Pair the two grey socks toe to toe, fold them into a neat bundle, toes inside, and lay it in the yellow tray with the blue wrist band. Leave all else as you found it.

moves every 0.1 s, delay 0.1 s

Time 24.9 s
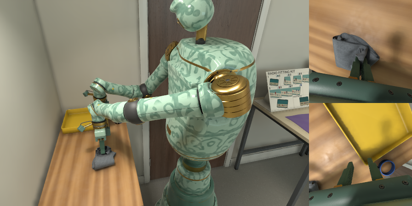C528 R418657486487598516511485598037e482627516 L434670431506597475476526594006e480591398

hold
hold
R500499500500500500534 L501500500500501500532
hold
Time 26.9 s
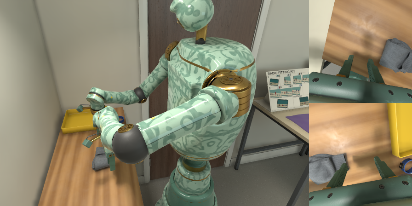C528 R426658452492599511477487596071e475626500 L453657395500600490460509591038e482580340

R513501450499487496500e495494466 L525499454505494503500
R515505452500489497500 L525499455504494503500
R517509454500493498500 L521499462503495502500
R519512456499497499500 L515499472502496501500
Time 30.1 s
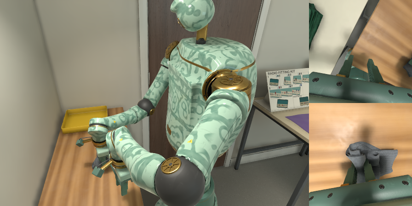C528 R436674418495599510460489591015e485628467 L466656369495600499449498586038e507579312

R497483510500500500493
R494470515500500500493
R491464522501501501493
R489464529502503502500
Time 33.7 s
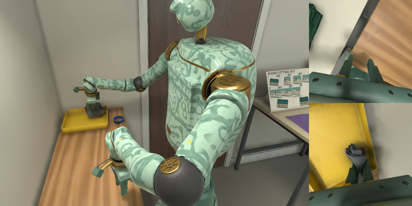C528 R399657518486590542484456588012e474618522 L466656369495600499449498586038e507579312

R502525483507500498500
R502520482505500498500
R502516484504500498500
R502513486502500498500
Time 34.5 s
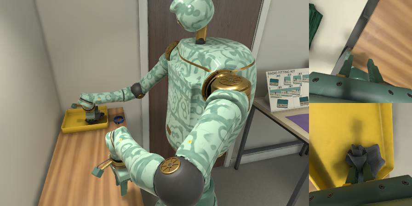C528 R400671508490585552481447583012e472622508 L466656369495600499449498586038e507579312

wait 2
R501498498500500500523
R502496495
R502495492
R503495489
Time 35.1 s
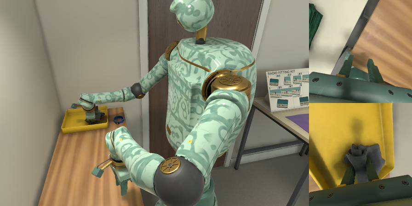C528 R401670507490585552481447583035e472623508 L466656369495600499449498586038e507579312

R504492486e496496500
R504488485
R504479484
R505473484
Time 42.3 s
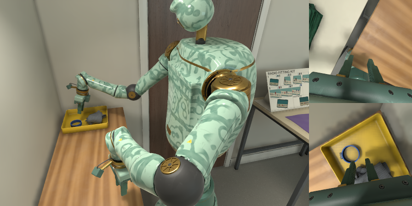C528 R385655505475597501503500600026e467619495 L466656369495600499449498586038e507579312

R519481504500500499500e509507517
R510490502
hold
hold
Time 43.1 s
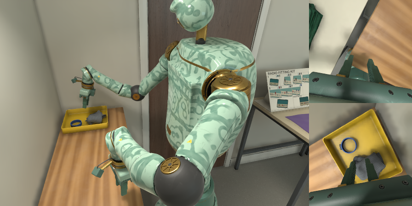C528 R392649507476597501503500600026e472623501 L466656369495600499449498586038e507579312

hold
hold
hold
hold
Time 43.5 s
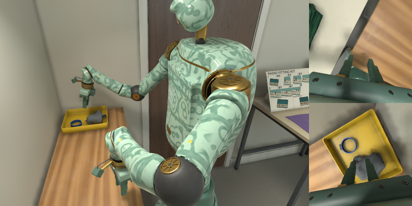C528 R392649507476597501503500600026e472623501 L466656369495600499449498586038e507579312

done
